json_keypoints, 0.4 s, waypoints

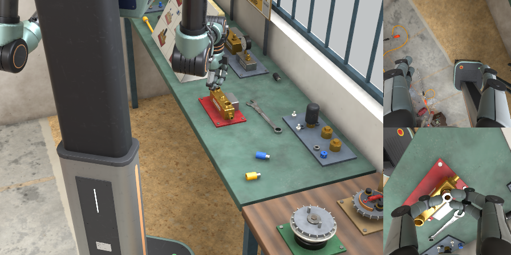R 410 -219 71, 7 -3 -100, 98 -19 8, 11, tips 0 -16 129, 12 14 130, -12 11 131. L 331 270 195, 25 8 -97, -1 -100 -8, 126, tips 0 75 145, 12 -74 147, -12 -74 147. Base. Camera -1138 -524 1043, 78 20 -59, 24 -97 -1
{"right": {"points": [401.8, -215.5, 190.2, 395.3, -215.9, 69.3, 425.7, -221.9, 71.7], "thumb": [0.0, -15.9, 129.4], "index": [11.5, 13.5, 130.1], "middle": [-11.5, 11.1, 130.6]}, "left": {"points": [302.0, 261.1, 310.9, 330.6, 197.4, 189.0, 332.4, 343.0, 200.9], "thumb": [0.0, 75.1, 145.4], "index": [11.5, -74.1, 146.5], "middle": [-11.5, -74.1, 146.5]}, "base": [0.0, 0.0, 0.000]}

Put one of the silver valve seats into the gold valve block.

{"right": {"points": [402.7, -217.9, 185.5, 397.8, -218.4, 64.8, 425.1, -223.8, 66.9], "thumb": [0.0, -14.6, 129.0], "index": [11.5, 10.8, 128.4], "middle": [-11.5, 9.8, 129.5]}, "left": {"points": [302.8, 260.4, 310.9, 331.4, 196.8, 188.9, 333.2, 342.4, 200.9]}, "base": [0.1, 0.1, 0.001]}
